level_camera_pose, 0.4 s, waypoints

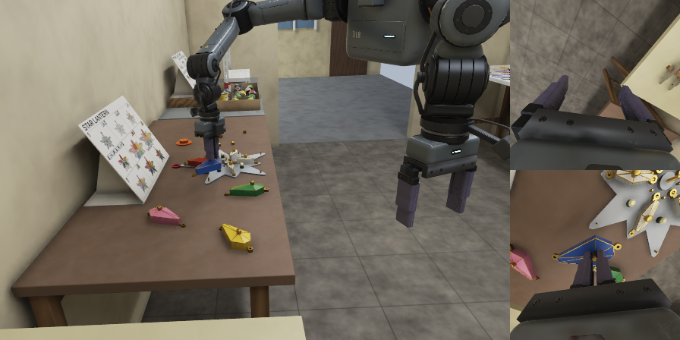R -157 430 1149, 0 100 0, 62 0 78, 12. L 271 301 522, 0 100 0, -93 0 -36, 94. Base. Camera 545, -1 39 92, 100 4 0
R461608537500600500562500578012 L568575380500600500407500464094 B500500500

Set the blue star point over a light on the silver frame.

R472608556500600500486500599000
